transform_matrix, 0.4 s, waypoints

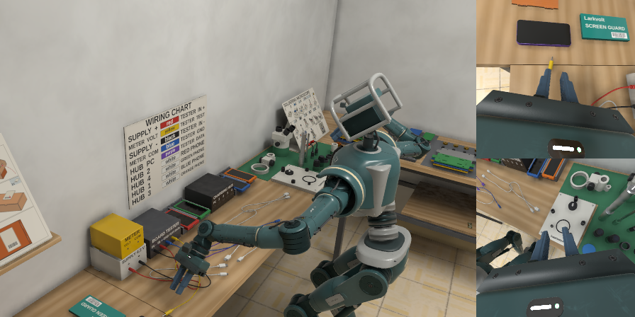R 292 -390 259, 54 39 -74, 59 -81 -1, 26. L 375 696 71, 13 66 -74, 98 -22 -1, 20. Base. Camera -372 1606 1087, 46 -78 -43, -85 -53 4
right matrix: 0.605 0.586 0.539 0.292 0.434 -0.810 0.395 -0.390 0.668 -0.005 -0.744 0.259; gripper: 0.026
left matrix: 0.169 0.976 0.135 0.375 0.722 -0.216 0.657 0.696 0.671 -0.014 -0.741 0.071; gripper: 0.020
base: 0.000 0.000 0.000

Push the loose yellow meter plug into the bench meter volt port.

left matrix: 0.172 0.975 0.138 0.365 0.722 -0.220 0.656 0.700 0.670 -0.013 -0.742 0.060
